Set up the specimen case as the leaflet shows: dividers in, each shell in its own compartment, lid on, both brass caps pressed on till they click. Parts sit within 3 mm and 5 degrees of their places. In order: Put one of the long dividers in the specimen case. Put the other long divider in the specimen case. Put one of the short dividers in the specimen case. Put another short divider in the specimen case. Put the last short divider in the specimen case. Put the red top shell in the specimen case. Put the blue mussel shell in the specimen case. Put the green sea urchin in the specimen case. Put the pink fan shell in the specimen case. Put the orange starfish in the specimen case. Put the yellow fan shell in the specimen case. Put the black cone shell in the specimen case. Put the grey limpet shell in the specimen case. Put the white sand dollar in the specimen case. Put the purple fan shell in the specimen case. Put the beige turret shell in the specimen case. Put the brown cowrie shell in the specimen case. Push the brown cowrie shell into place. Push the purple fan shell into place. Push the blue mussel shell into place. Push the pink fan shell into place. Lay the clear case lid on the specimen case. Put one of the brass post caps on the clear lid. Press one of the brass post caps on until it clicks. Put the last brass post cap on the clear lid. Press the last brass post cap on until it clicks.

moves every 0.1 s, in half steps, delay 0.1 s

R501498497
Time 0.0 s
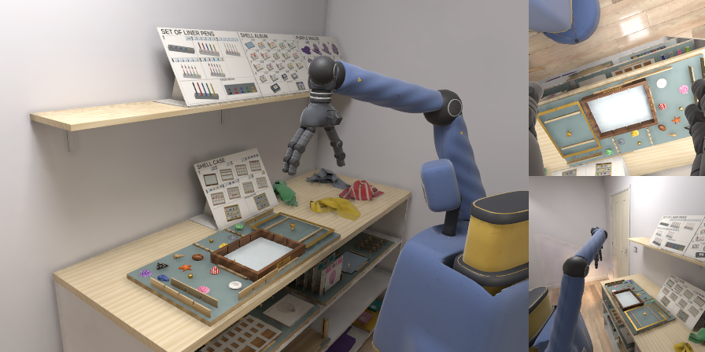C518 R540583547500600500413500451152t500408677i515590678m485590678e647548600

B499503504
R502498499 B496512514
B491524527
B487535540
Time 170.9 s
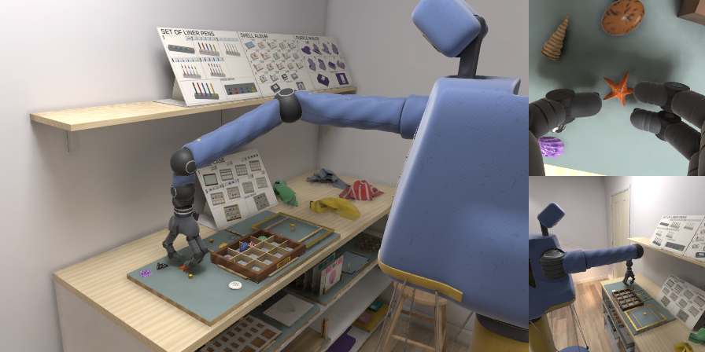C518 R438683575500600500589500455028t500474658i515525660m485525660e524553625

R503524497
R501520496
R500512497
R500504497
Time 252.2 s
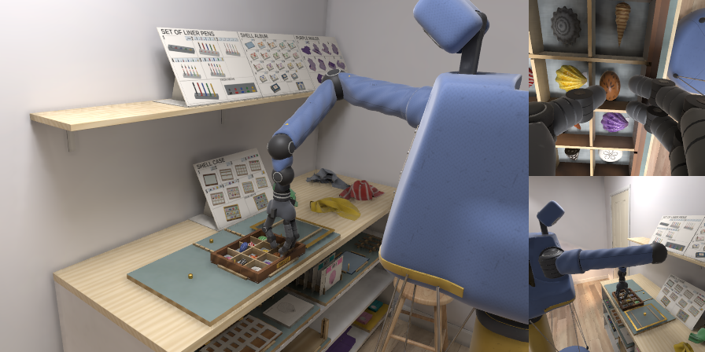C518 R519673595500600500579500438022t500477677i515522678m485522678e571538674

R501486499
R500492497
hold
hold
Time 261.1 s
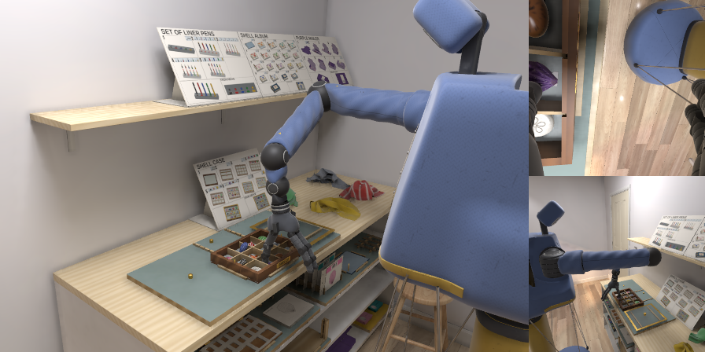C518 R526676569518598489583479448152t500408676i515590678m485590678e558549665

R509498508500490500500t500501501
R506496506501494499500
R503490500
R500484497
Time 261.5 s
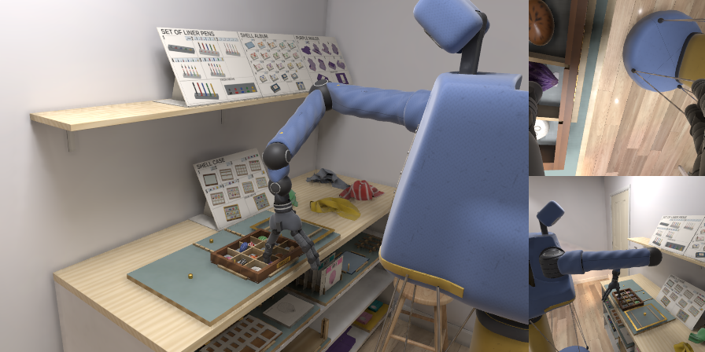C518 R528676571518598490586479454152t500408677i515590678m485590678e559548665

R497470489500500500500
R495462482
R492472473
R489488468
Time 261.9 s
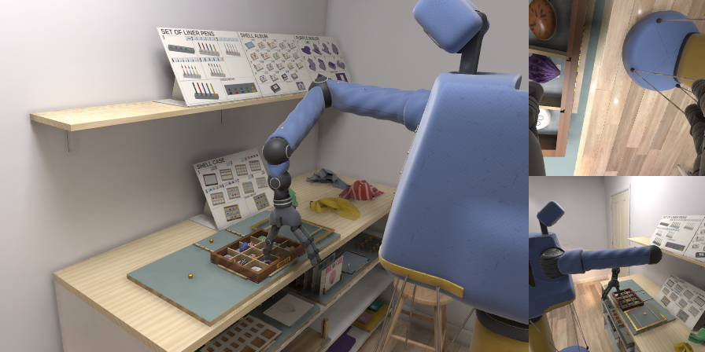C518 R527671570518598490586479454152t500409677i515590678m485590678e558545665

R492498476
hold
hold
hold
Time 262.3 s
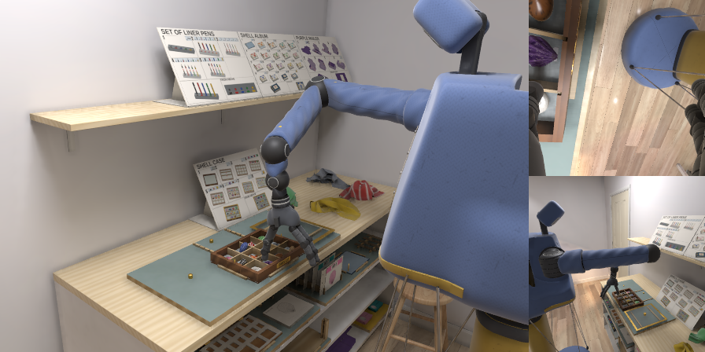C518 R526670566519598490586479454152t500409677i515590678m485590678e555545662

R499498499500512500500
R496498499500528500500
R493502502500550500500
R492506503500566500500
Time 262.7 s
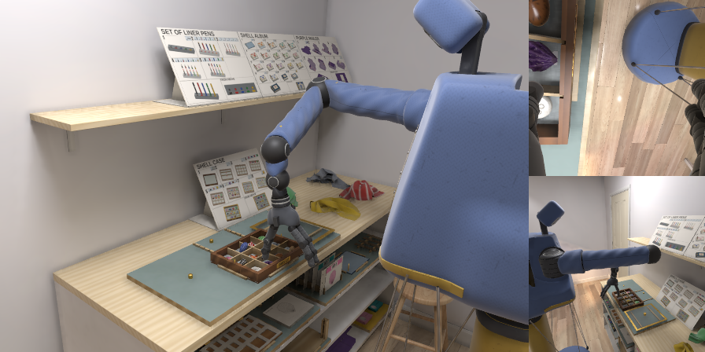C518 R525670566518598489581479446152t500409677i515590678m485590678e556546664

R493516502500558500500e534530528
R497526500499538501500
R499524499499518501500
R499516496500504500500
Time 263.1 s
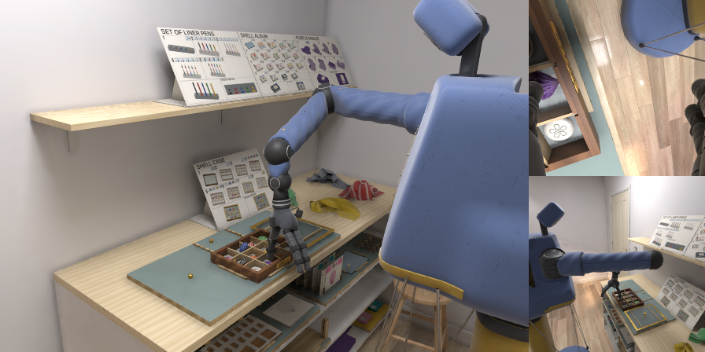C518 R524674567512598483554479418152t500409677i515590678m485590678e563552668

R498508493500496500500
R497502492501492501500
R498498493
R500494494500496500500
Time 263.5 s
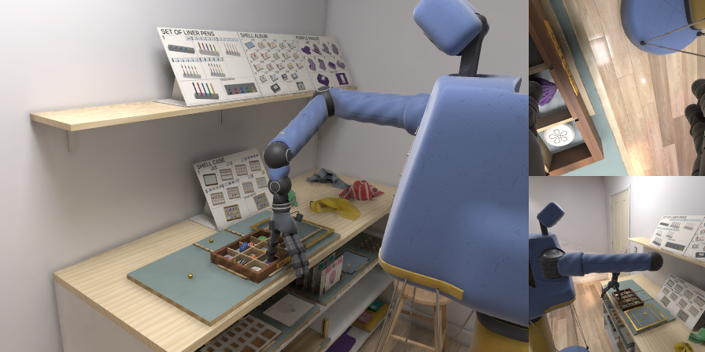C518 R523676566511598483554480418152t500408677i515590678m485590678e562554668

R500480497t500500499
R499468496
R486468483
R470476471
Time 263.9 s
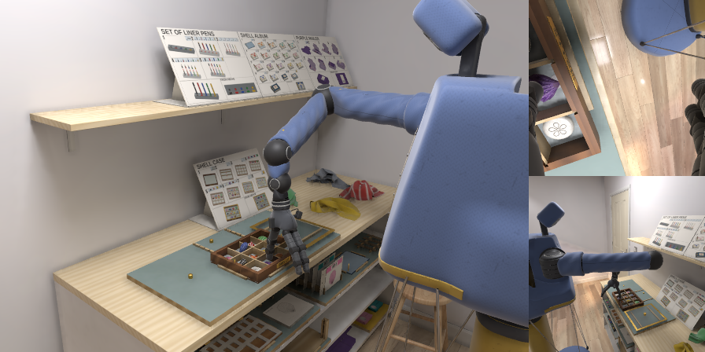C518 R523672566512598483555480419152t500408676i515590678m485590678e562552668

R467486468
R474494475t500500501e477498483
R488500486e489498492
hold
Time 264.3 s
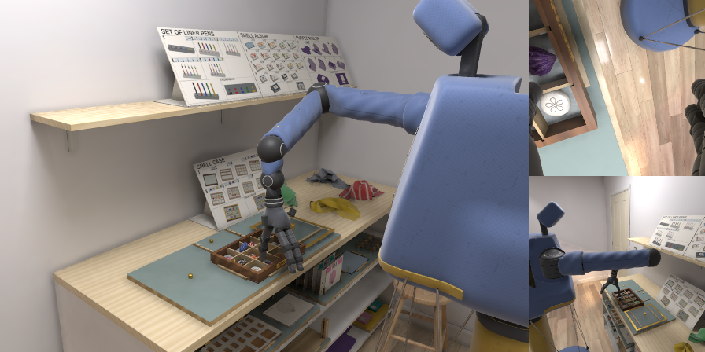C518 R517669560512598483555479419152t500408676i515590678m485590678e556550663

R501498499
hold
hold
hold
